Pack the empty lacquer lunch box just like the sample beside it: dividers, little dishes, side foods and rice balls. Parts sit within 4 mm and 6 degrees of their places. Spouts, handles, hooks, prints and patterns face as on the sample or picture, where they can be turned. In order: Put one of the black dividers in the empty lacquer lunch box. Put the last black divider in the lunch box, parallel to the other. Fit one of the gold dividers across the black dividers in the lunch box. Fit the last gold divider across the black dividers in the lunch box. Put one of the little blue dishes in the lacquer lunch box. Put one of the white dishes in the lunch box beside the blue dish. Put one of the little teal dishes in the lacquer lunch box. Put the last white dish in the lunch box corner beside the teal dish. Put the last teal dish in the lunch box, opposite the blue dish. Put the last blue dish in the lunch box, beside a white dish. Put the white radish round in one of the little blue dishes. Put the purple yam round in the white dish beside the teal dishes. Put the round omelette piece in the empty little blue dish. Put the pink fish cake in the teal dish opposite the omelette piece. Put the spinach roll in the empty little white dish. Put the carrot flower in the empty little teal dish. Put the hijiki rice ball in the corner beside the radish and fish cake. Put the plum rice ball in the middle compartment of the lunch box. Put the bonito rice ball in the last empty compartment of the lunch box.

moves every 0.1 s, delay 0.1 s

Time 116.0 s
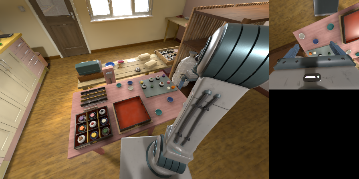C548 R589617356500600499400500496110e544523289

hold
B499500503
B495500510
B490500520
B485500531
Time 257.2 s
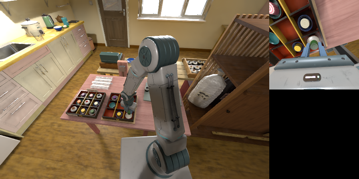C548 R488675342500600499591500458029e515536317

hold
hold
hold
hold
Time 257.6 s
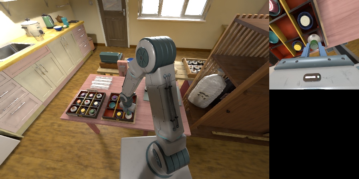C548 R488675342500600499591499458029e515537317

hold
R500512500500501500500
R501524501500503500500
R501525501
R500517501
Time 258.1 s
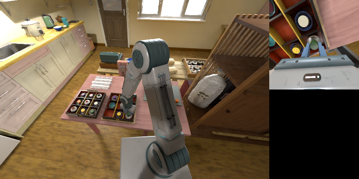C548 R488683342500600499590499456029e511541322

R500509500
R500503500500500500504
hold
hold
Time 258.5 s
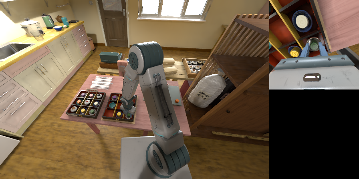C548 R488685342500600499590499456033e509543324

hold
hold
hold
R502488500
R507477502500500500509
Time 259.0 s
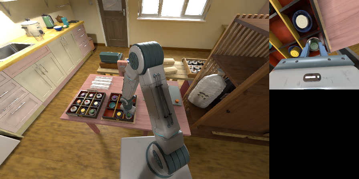C548 R488685342500600499590499456033e510542323

R524477507500503500500
R542484514500507500500e533488493
R556492519500515500500e535492498
R563496520500522500500e536496502
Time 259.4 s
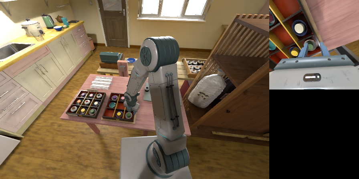C548 R500676346500600499586500449042e524536319

R565499520500528500500
R565500521500530500500
R564501521500531499500
R565500521500531499500
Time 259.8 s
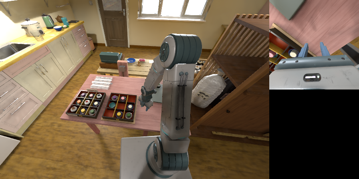C548 R528676354499600499559500419042e539537321

R564500520500531499500
R565500520500531500500
R565500521500531500500
R565500521500531499500
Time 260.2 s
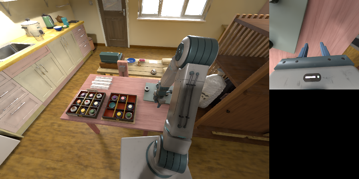C548 R555676363499600499516499401042e553540323

R564500521500530499500e522513508
R564500520500527499500e522515509
R563501520500521499500e525517509
R559503519501514500500e527519509
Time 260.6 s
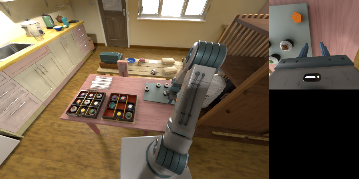C548 R583676371500600499475499403042e564546326

R545508515501507500500e523519509
R529511509
R513508505
R504503501
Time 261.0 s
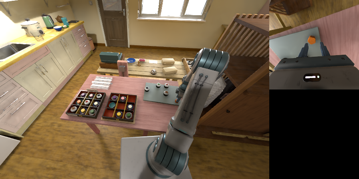C548 R600679376499600499465499406042e571553329

hold
hold
hold
hold
hold
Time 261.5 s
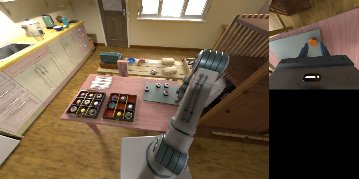C548 R600680376500600499466499406042e571553329

R500506502
R501512503500499500500
R501514502
R501511501
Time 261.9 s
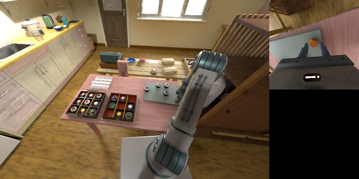C548 R600684377500600499467499406042e572555331

R500506500
hold
R500500500
R500500500500500500497
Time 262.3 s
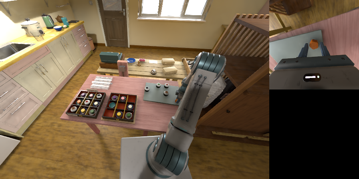C548 R600685377500600499467499406042e573557332

hold
R500500500500500500497
hold
R500500500500500500497
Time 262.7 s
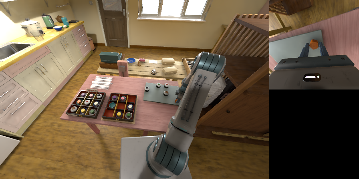C548 R600685377500600499467499406036e573557332

hold
R500500500500500500497
hold
hold
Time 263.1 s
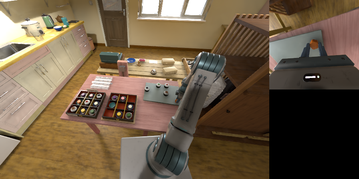C548 R600685377500600499467499406030e573557332

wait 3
R497486500
R490473499
R471470498
R451477497
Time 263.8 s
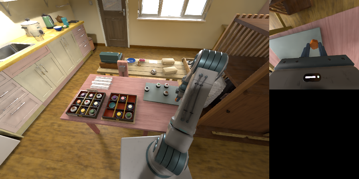C548 R595677377500600500467500406030e568550328

R438487496499501500500
R433495495499502500500
R432499495500502500500
R431500495500502500500
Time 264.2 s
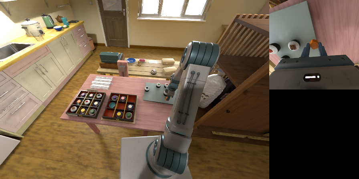C548 R567673375500600499465499406030e552543327

R431500494500502500500
R431500495500502501500e459495499
R431500495500502501500
R431500495500502500500
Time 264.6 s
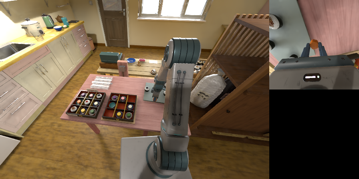C548 R538673374500600499462500408030e534540326

R431500495500502500500
R431500495499502501500
R432500494499502501500
R432500495500502500500
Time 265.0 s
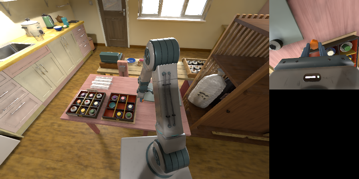C548 R509673372500600499459499409030e518541325

R431500495500502500500
R431500495500502501500
R432500495500502501500
R432499495e461512490
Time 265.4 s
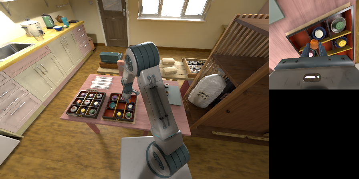C548 R480674370500600499456499410030e502544322

R433500495500501500500e461514490
R436501495
R450505496
R467507497
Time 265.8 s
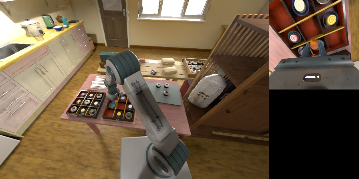C548 R454674368501600499455499411030e487551319

R484505499
R495501500
R500500500
hold
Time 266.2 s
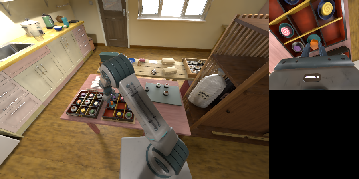C548 R449676368500600499455499411030e485553319

hold
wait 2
R501512500
R501523500
R500524500
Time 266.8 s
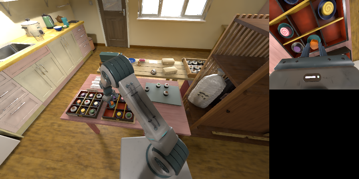C548 R450680368500600499455499411030e483556321

R499517500
R500508500
R500503500500500500507
hold
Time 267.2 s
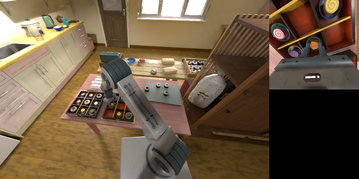C548 R449685368500600499455499411030e482558323

hold
hold
hold
hold
hold
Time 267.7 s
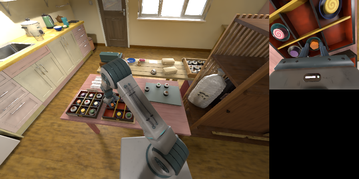C548 R449685368500600499455499411037e482559323

hold
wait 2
R501488501
R505476503500500500521
R518473510500501500500
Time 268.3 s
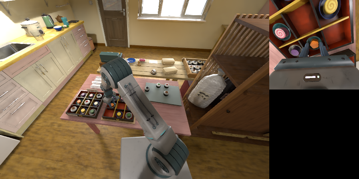C548 R450680368500600499455499411058e484555321

R533478518500504500500
R546487526500508500500
R553494530500512500500
R555498531500514500500
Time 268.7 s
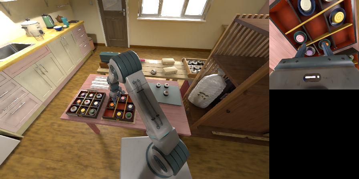C548 R468674378500600499446499416058e494551325

R556500531500515500500
R556501531500515500500
R555501531500515500500e520506516
R555500532500515499500
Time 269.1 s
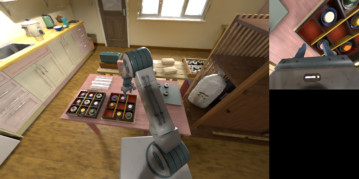C548 R491674391500600499429499430058e505552332

R555500531500514499500
R556500531500514500500
R555500531500514500500
R553501530500511500500
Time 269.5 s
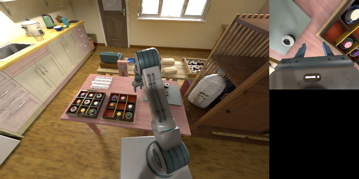C548 R515674404500600499415499447058e515556339

R549502528501507500500
R540504522
R527506515
R512505507
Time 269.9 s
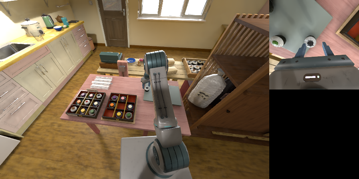C548 R532676413500600499412499452058e524562345

hold
R500499500
hold
hold
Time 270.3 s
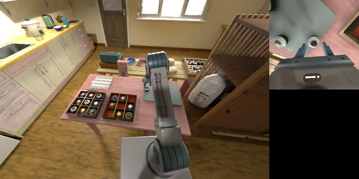C548 R533676414500600499412499452058e525563346

hold
hold
R500510500
R501519501
R501521501
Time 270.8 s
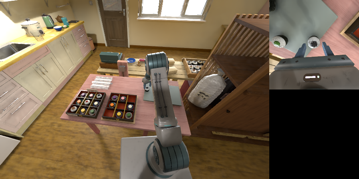C548 R533680414500600499412500452058e525565347

R500517501
R500513500
R500510500
R500506499
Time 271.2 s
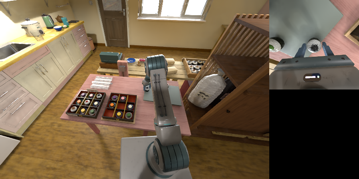C548 R533686414500600499412499452058e525569349

hold
hold
R500500500500501500497
R500500500500501500496
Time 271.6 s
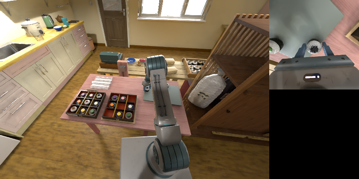C548 R533687414500600499412499452055e525569349

hold
R500499500500500500497
hold
R500500500500500500497
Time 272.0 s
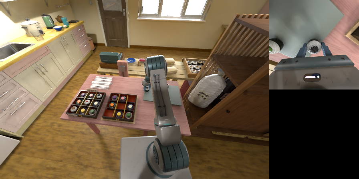C548 R533687414500600499412499453051e525569349

hold
hold
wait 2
R499489499
R496478497
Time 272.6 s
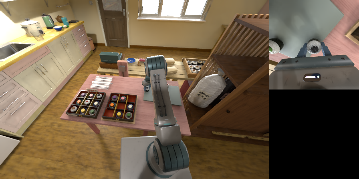C548 R533685414500600499412499453048e525568349

R485472488
R473474478
R462482470e475475477
R456492465
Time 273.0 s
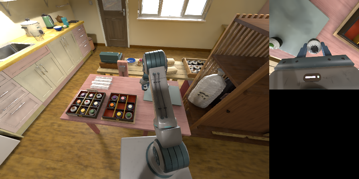C548 R523675406500600500412500453048e518557341

R454498463
R455499463
R456500464
R459502467
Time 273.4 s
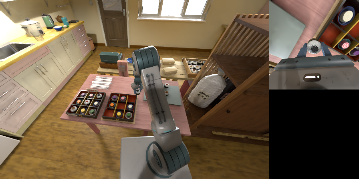C548 R503674391500600500412500453048e508550332

R469504475
R480506483
R490504492
hold
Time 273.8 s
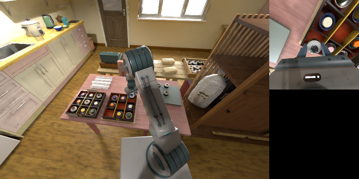C548 R493676383500600500412500453048e502549328

R500500500
hold
hold
hold
hold
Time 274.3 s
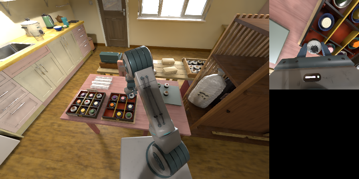C548 R493677383500600499412500453048e502549328

R501513500
R501526499
R500528499
R500520499
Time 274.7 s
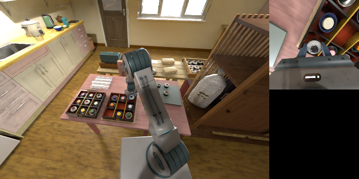C548 R493685382500600499412500453048e502554332

R501510499
R501503500500500500507
R500500500
hold
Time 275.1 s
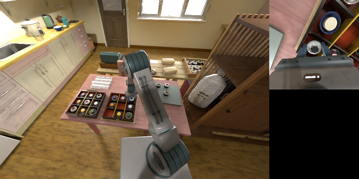C548 R494687382500600499412500453055e501556334

hold
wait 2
R500485500
R503472502
R516467508
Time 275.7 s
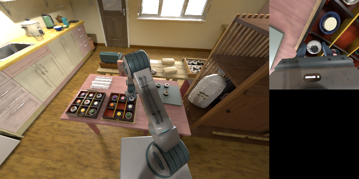C548 R494683382500600499412500452055e502552331

R533473515500500500503
R549483524
R558493528e528503515
R562499530
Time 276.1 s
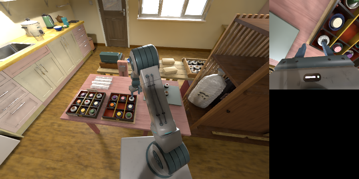C548 R509674390500600500412500452058e513550333

R562500530
R563500529
R563500530
R562501530
